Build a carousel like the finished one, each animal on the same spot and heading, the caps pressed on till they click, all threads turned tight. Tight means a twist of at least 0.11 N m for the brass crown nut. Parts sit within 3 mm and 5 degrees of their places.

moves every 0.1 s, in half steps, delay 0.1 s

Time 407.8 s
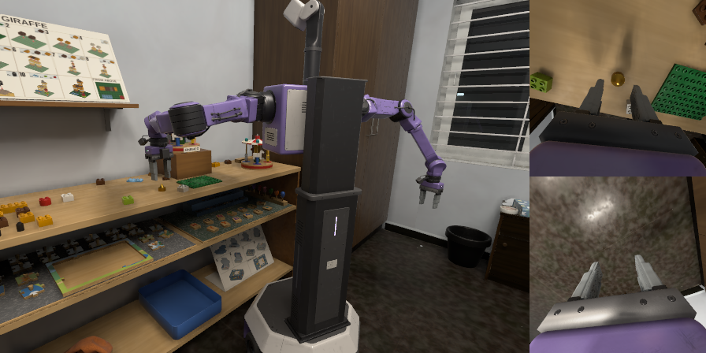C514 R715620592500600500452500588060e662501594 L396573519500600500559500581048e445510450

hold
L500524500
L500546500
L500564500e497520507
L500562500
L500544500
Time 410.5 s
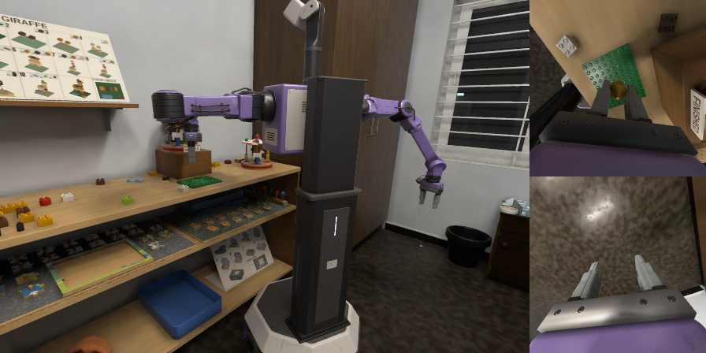C514 R715620592500600500452500588060e662501594 L423559556499600500459500591028e421501475

L598442632502390500500
L597442630502390500500
L599442630502390500500
L597442630502392500500
L598442632502392500500
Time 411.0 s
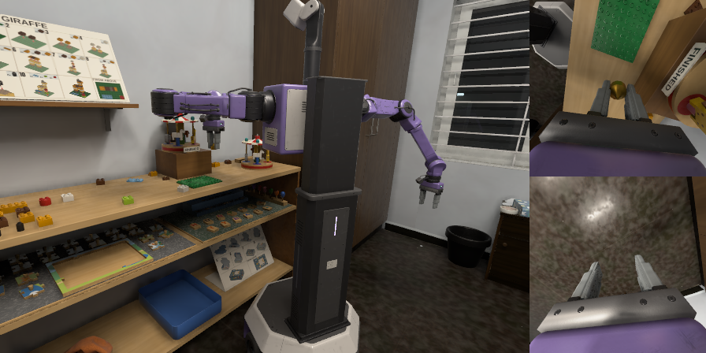C514 R715620592500600500452500588060e662501594 L443548583499600499408500538028e412497509

L596442633502392500500
L596442633502390500500e545436655
L595442631502390500500e561432646
L595442631502390500500e576432638
L596442633502392500500e593428629
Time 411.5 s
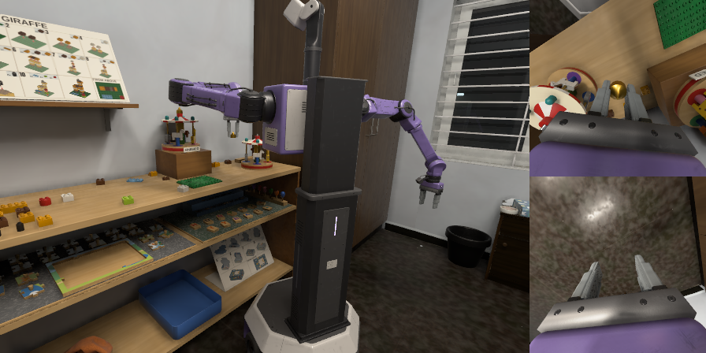C514 R715620592500600500452500588060e662501594 L463536610500600499407499464028e421483542

L596442633504392499500e606434619
L594442633504392501500e623438610
L591446627504396501500e631448599
L583456617504404501500e631462587
L560488588504428499500
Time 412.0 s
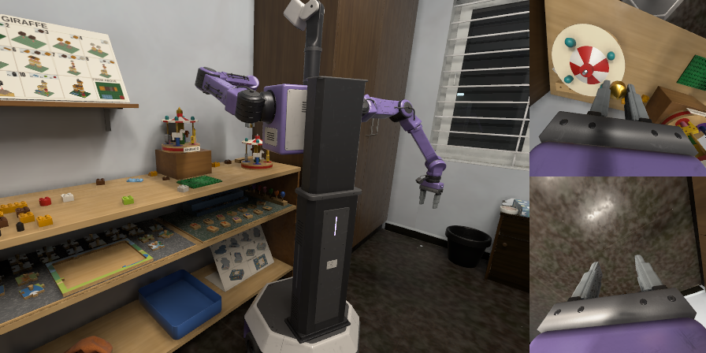C514 R715621592500600500452500588060e662501594 L482525636500600499455498411028e445472565

L535516555504454499500
L510526527
L498518510502490500500
hold
hold
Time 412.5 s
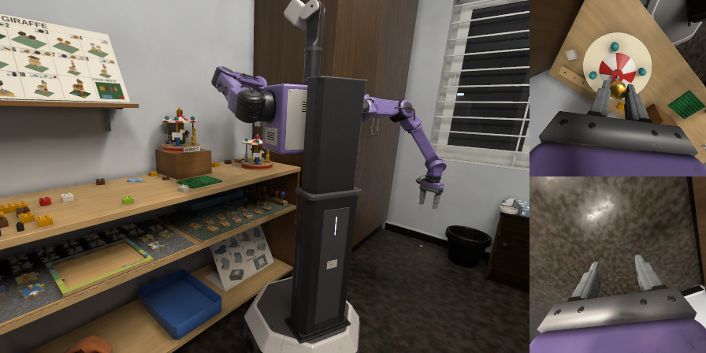C514 R715620592500600500452500588060e662501594 L489527646500600500480500402028e453472570

hold
L498498500
hold
hold
hold
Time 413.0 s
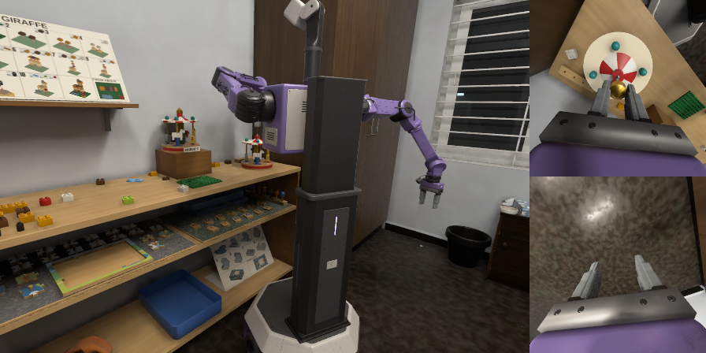C514 R715620592500600500452500588060e662501594 L488527646500600500481500402028e453472570

hold
L500518500
L500538500
L498552500
L498550500e491524506
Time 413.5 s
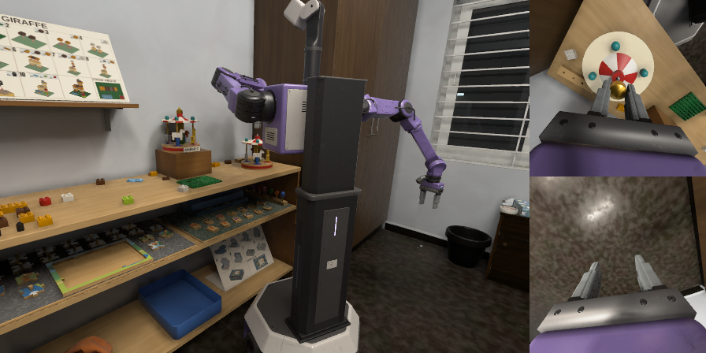C514 R715621592500600500452500588060e662501594 L488532646500600500481500402028e452474570

L498534500
hold
L500506498
hold
hold
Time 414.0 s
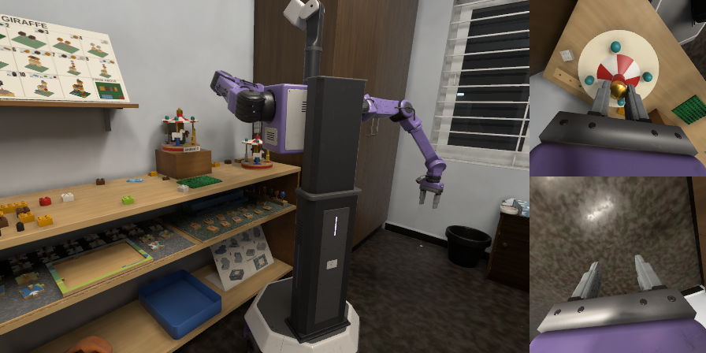C514 R715621592500600500452500588060e662501594 L488536646500600500481500402028e451476571

hold
L500500500
L500504500
L500508500
L498512500
L498512500
L498514498
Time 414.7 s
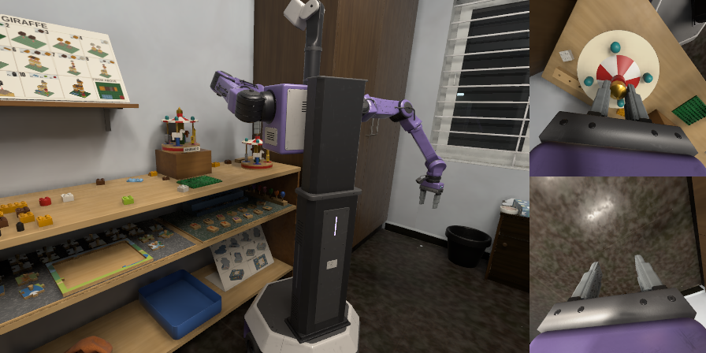C514 R715621592500600500452500588060e662501594 L489537646500600500481500402028e451477571

L498510500
hold
hold
hold
L498506500500544500500e492518501
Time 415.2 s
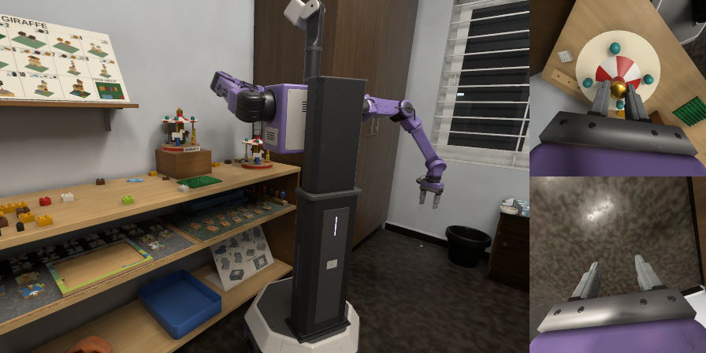C514 R715621592500600500452500588060e662501594 L489539646500600500481500402028e451477571

L498506500500590500500
L498506502500626500500e487542506
L498506502500638500500
L498506502500642500500e489546508
L498506502500644500500
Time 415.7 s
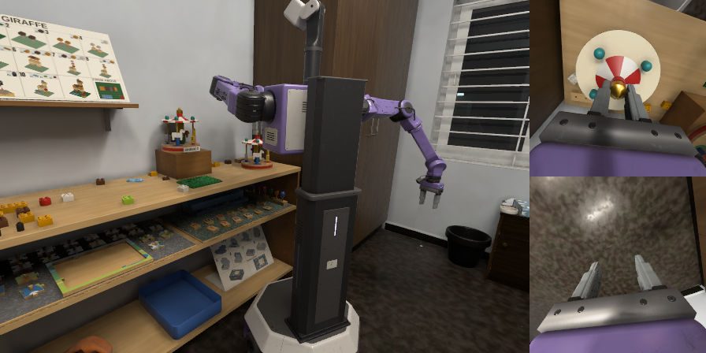C514 R715621592500600500452500588060e662501594 L489539646500600500424500435028e449483572

L500506502500644500500e493546507
L500506502500644500500
L500506502500644500500e497548507
L500506502500644500500
L502506502500644500500e499548504
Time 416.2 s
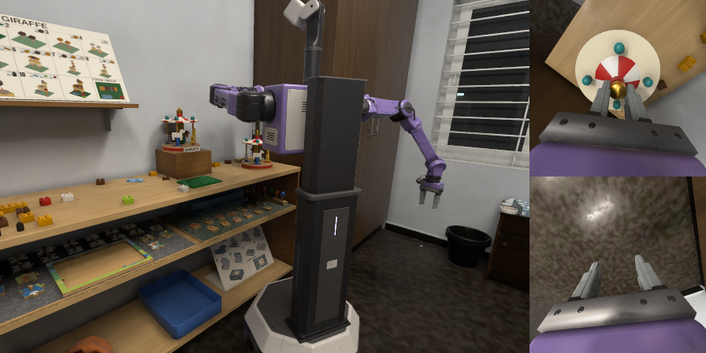C514 R715620592500600500452500588060e662501594 L489539646500600500404500529028e448491573

L502506500500644500500
L502506500500644500500e503544506
L502506500500646500500e505544505
L502506500500646500500e507548503
L502506500500646500500
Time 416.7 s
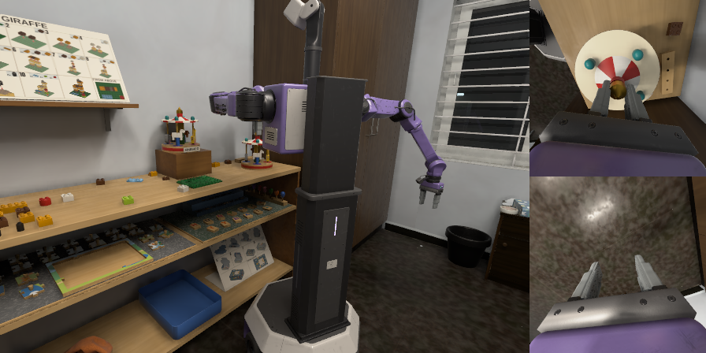C514 R715621592500600500452500588060e662501594 L489539646500600500473500596028e448500574

L502506498500644500500e511544506
L502506498500644500500
L502506498500644500500e513544504
L502506498500644500500
L500506498500644500500e504518501
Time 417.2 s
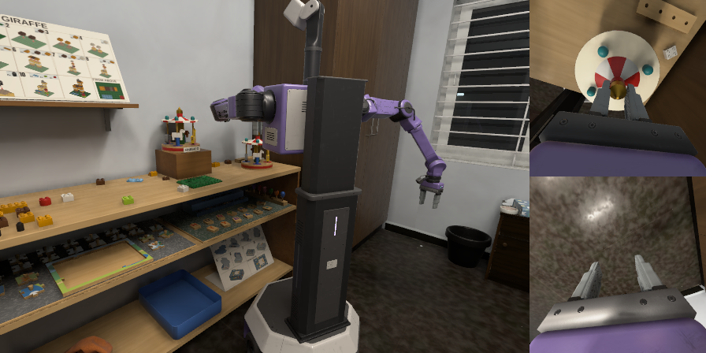C514 R715621592500600500452500588060e662501594 L489539646500600500567500574028e450507575

L499506496500644500500
L499506496498646500500e500504500
L499506496498646500500e498500498
L500506498498646500500e500498500
L498506498498638500500
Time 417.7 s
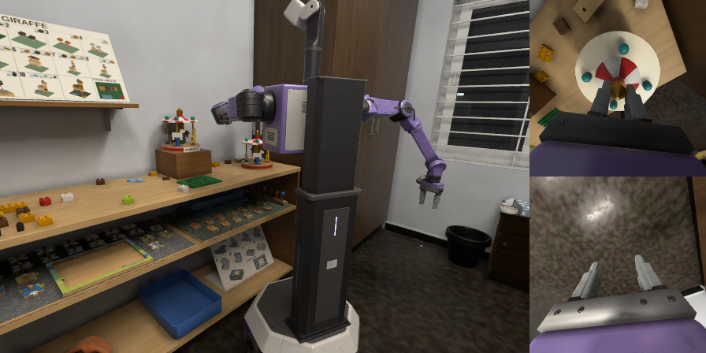C514 R715621592500600500452500588060e662501594 L489539646500600500598500483028e450508574

L498506498498600500500
hold
hold
hold
hold
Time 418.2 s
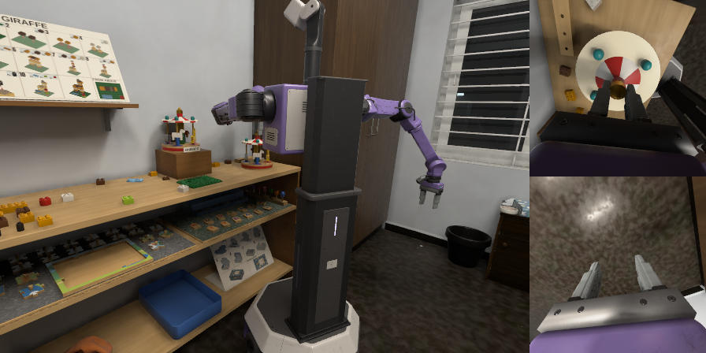C514 R715621592500600500452500588060e662501594 L489539646500600500576500435028e451509575

L498506498500502500500
hold
hold
hold
L498500500500500500500
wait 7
L498500500500500500510
hold
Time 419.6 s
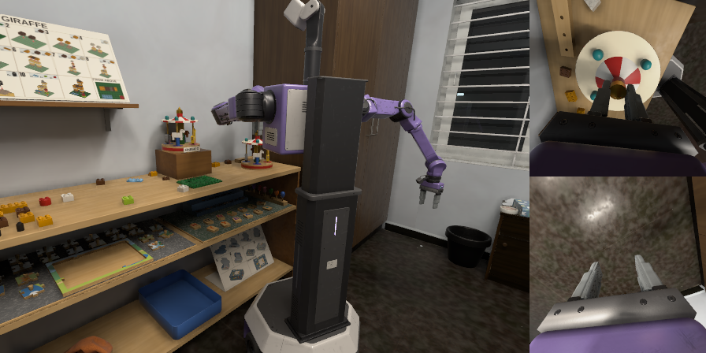C514 R715621592500600500452500588060e662501594 L489539646500600500576500434036e451509575

L500500500
hold
L502500498500490500500
L500502498500452500500
L499506496500410500500e487480496
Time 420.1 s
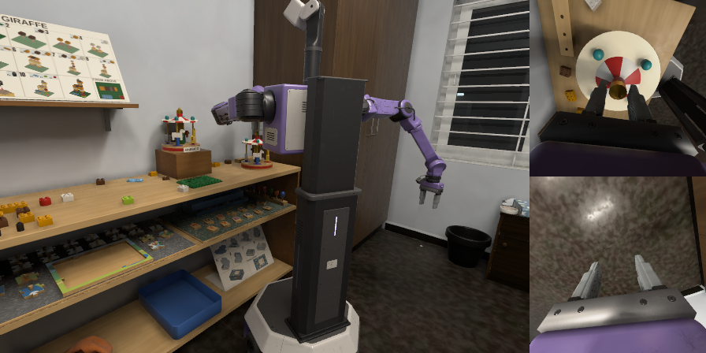C514 R715621592500600500452500588060e662501594 L489539646500600500580500440038e451508574

L500504498500380500500
L502502498500368500500e487466494
L500500500500362500500
L500500500500362500500e493462497
L500500502500360500500
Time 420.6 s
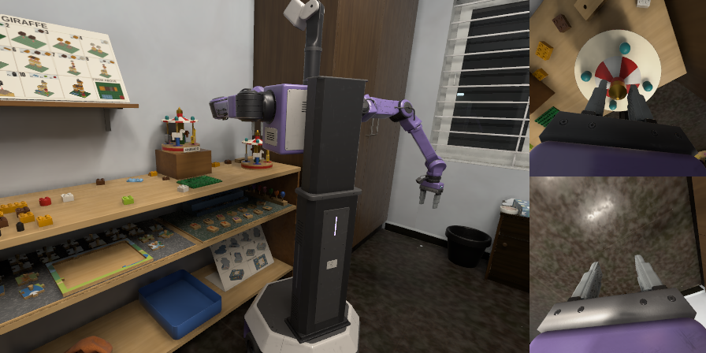C514 R715620592500600500452500588060e662501594 L489540645500600500599500515038e449503574

L500500502500362500500e495466495
L500500500500362500500
L500500500500362500500e497466494
L500500500502360500500
L500498502502360500500e501464496
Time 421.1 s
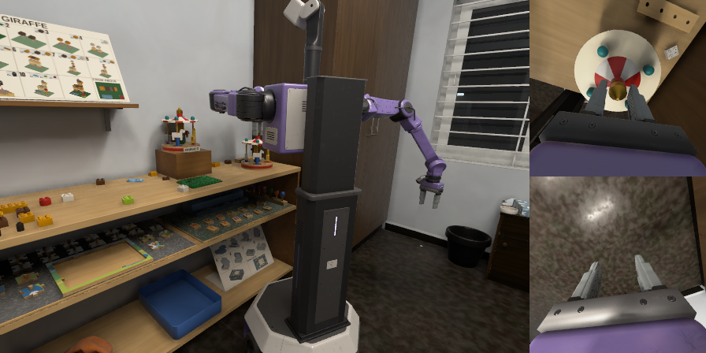C514 R715621592500600500452500588060e662501594 L489540645500600500533500594038e448493573

L498498502500362500500
L498498500500362500500e506464497
L498500500500362500500
L498500500500362500500
L498500500500362500500e509462494
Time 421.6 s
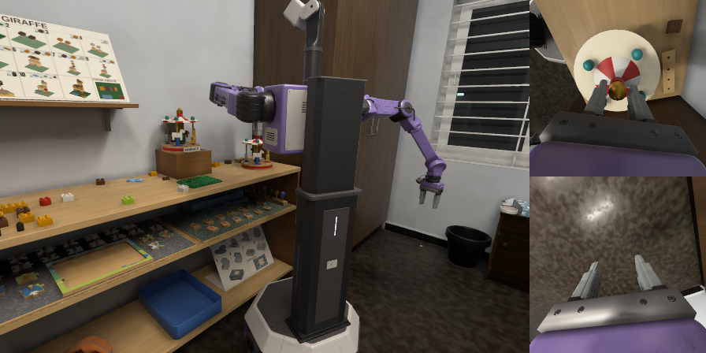C514 R715620592500600500452500588060e662501594 L489540646499600500440500580038e449485572

L498498500500362500500
L500500500500360500500e511466494
L498498500502360500500
L498500498502360500500e511464494
L498500498500362500500
